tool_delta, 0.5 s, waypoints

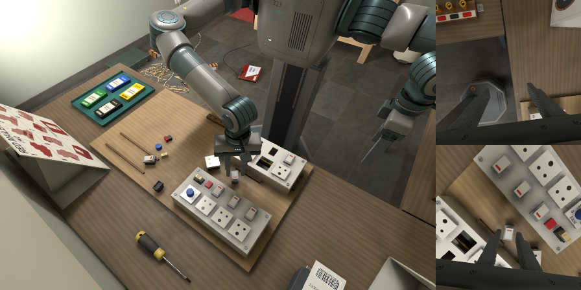R 38 661 406, 0 100 0, -100 0 -4, 35. L 431 560 410, 0 100 0, -60 0 -80, 90. Base. Camera 727, -2 79 62, 100 3 0

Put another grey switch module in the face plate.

R500500518499500501500 L500500500500500501500 B500500500
